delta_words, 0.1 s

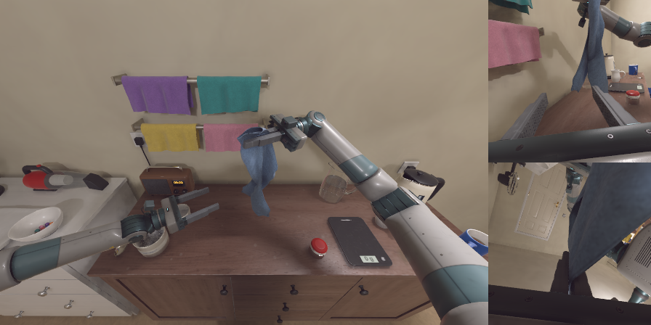R 6 214 401, -88 1 -48, 47 26 -84, 5. L -130 479 438, 85 2 52, 52 -2 -85, 89. Base. Head 0 35. Camera 802, 0 58 82, 100 0 0

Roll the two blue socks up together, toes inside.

R right 9 up 23 away 21 tipnear 8 ccw 1 tipright 4 close 1 L right 6 down 9 near 13 tipaway 1 cw 1 tipleft 1 B500500500 E499500
